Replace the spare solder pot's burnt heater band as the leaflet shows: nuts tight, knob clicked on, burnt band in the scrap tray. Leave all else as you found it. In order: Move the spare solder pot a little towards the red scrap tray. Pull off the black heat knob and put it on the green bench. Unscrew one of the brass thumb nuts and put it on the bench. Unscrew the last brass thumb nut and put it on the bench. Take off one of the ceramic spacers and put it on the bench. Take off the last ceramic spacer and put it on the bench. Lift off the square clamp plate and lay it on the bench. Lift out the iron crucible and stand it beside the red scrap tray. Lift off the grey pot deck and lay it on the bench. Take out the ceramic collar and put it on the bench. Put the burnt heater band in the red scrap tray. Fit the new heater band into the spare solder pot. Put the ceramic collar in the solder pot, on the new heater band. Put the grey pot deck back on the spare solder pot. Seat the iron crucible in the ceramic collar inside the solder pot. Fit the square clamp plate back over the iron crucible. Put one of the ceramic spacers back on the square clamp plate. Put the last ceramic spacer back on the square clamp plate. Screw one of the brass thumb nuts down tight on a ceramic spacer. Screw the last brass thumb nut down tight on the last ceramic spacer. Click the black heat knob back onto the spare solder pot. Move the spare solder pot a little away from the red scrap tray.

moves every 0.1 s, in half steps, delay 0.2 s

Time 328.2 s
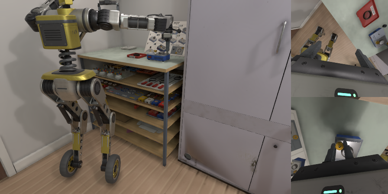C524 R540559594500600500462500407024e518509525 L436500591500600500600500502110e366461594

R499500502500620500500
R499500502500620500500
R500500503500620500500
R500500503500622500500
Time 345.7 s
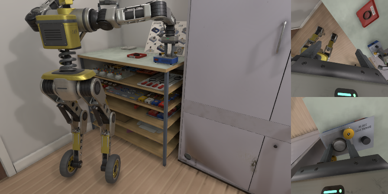C524 R540563567499600500425499566044e516493501 L436500591500600500600500502110e366460594

hold
R498502499499500502500
hold
hold
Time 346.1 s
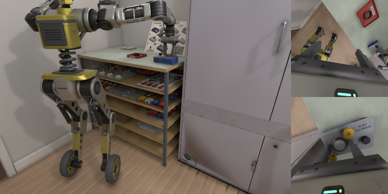C524 R540562567500600501425500566058e515492500 L436500591500600500600500502110e366460594

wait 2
R499502502
hold
R500502500
hold
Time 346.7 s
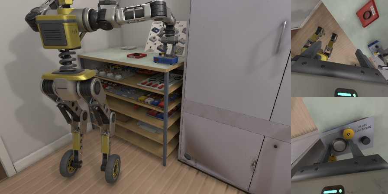C524 R540563567500600500425500566058e516493501 L436500591500600500600500502110e366460594

hold
hold
R500476500e500504497
R498452499e497502490
R492436501
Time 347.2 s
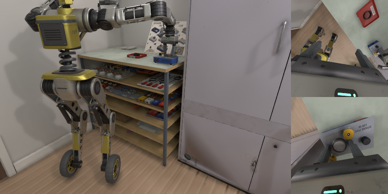C524 R540563567500600500425500566058e516493501 L436500591500600500600500502110e366460594

R480432502
R461432504
R442432505
R431434506
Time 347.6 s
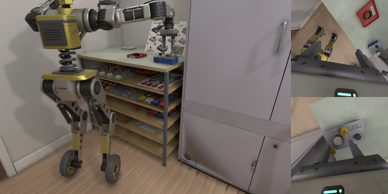C524 R537549567500600500425500566058e515492499 L436500591500600500600500502110e366460594

R430440508
R437458508
R449476506
R472488503
